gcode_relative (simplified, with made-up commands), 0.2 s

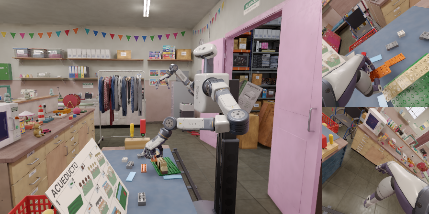R 339 -477 451, 0 0 -100, 100 0 0, 96, tips 15 -12 123, 21 106 124, 4 106 125, -13 107 122, -28 104 102. L 458 390 102, -6 -8 -99, -100 -6 7, 16, tips 17 -25 107, 17 -67 108, 6 -45 63, -10 -42 56, -22 -42 51. Base. Camera 491 1399 522, -7 -99 -13, -100 7 0

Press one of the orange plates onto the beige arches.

T2 G91 G1 X-16.9 Y-26.4 Z9.5 A-0.7 B0.6 C2.0 S0.3
